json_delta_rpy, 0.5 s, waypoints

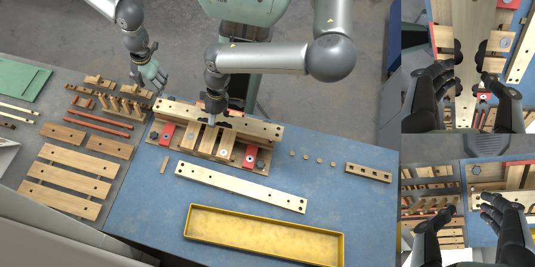R 358 -248 183, -1 1 -100, 0 100 1, 47, tips 0 -33 144, 23 32 147, 0 32 146, -23 32 147. L 383 -4 121, 1 0 -100, 100 -1 1, 46, tips 0 32 144, 23 -32 146, 0 -32 146, -23 -32 146. Base. Camera 898 125 1064, -42 -15 -90, -29 96 -3

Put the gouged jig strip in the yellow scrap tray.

{"right": {"position": {"x": 0.3, "y": 1.1, "z": 0.2}, "rotation": {"roll": -0.1, "pitch": 0.0, "yaw": 0.0}, "thumb": {"thumb_x": 0.0, "thumb_y": 0.1, "thumb_z": 0.1}, "index": {"index_x": 0.0, "index_y": 0.2, "index_z": 0.0}, "middle": {"middle_x": 0.0, "middle_y": -0.2, "middle_z": 0.0}, "ring": {"ring_x": 0.0, "ring_y": 0.1, "ring_z": -0.1}}, "left": {"position": {"x": 131.1, "y": 142.5, "z": -2.9}, "rotation": {"roll": 0.1, "pitch": 0.2, "yaw": 1.8}, "grip": 0.25, "thumb": {"thumb_x": 0.0, "thumb_y": -25.3, "thumb_z": -8.1}, "index": {"index_x": 0.0, "index_y": 15.1, "index_z": -3.4}, "middle": {"middle_x": 0.0, "middle_y": 16.1, "middle_z": -3.8}, "ring": {"ring_x": 0.0, "ring_y": 16.0, "ring_z": -3.6}}, "base": {"forward": 0.1, "left": 0.0, "turn_left": 0.0}}
